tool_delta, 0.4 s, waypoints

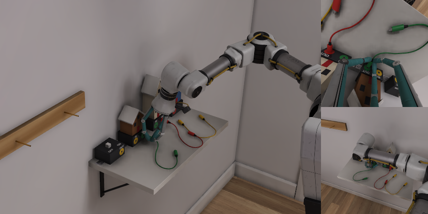R 0 1069 1652, -26 96 13, -57 -5 -82, 4, tips 0 -16 199, 2 -1 199, -5 3 201. Base. Camera 1095, 2 49 87, 100 -3 0

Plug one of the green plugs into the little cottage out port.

R493500500501499500503t500507498i490496496m513493494 B500501500
